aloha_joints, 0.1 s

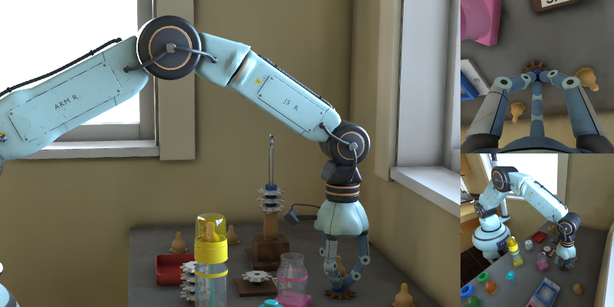R joints 4 45 70 2 55 -48, 595 -46 810, 0 1 -100, 74 67 1, 8, tips 0 -11 146, 12 6 147, -11 6 147. Torso joints 200. Camera 77 -1182 1261, 26 95 -18, 96 -27 0
[0.078, 0.780, 1.215, 0.027, 0.966, -0.829, 0.06, 0.000, -0.011, 0.146, 0.012, 0.006, 0.147, -0.011, 0.006, 0.147, 0.200]

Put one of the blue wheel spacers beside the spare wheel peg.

[0.078, 0.782, 1.214, 0.028, 0.965, -0.829, 0.00, 0.000, -0.002, 0.142, 0.000, -0.001, 0.141, 0.001, 0.000, 0.140, 0.200]
